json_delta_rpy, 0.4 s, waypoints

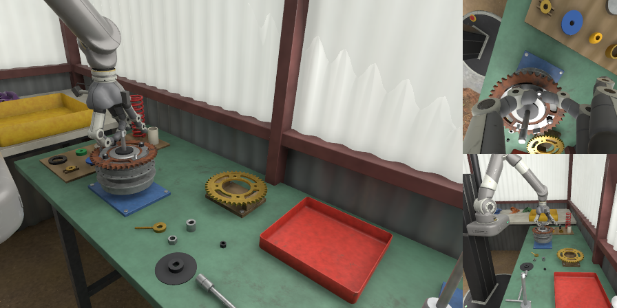R 426 224 882, 0 0 -100, 85 53 0, 7, tips 0 -17 158, 30 112 168, 0 13 160, -30 112 167. Base. Camera 140 -581 1243, 61 66 -44, 75 -66 5

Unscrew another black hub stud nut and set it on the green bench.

{"arm": {"position": {"x": 0.1, "y": 1.5, "z": 0.2}, "rotation": {"roll": 0.1, "pitch": 0.2, "yaw": 39.2}, "grip": 0.00, "thumb": {"thumb_x": 0.0, "thumb_y": 7.9, "thumb_z": -3.8}, "index": {"index_x": 0.0, "index_y": 1.1, "index_z": -0.3}, "middle": {"middle_x": 0.0, "middle_y": -11.3, "middle_z": -5.8}, "ring": {"ring_x": 0.0, "ring_y": -0.2, "ring_z": 0.0}}, "base": {"forward": -0.1, "left": 0.0, "turn_left": 0.0}}
